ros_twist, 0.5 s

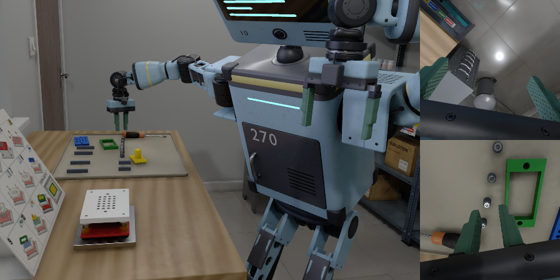R 110 -817 81, -1 1 -100, 99 -15 -1, 25. L 331 277 338, 0 0 -100, 0 100 0, 110. Base. Camera 994 616 491, -68 -68 -26, -72 70 5

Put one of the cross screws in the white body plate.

right_twist: {linear: {x: -0.057, y: -0.079, z: -0.005}, angular: {x: 0.01, y: 0.00, z: 0.05}}
right_gripper: {position: 0.025}
left_twist: {linear: {x: 0.000, y: 0.000, z: 0.000}, angular: {x: 0.00, y: 0.00, z: 0.00}}
left_gripper: {position: 0.110}
cmd_vel: {linear: {x: 0.000, y: 0.000}, angular: {z: 0.000}}
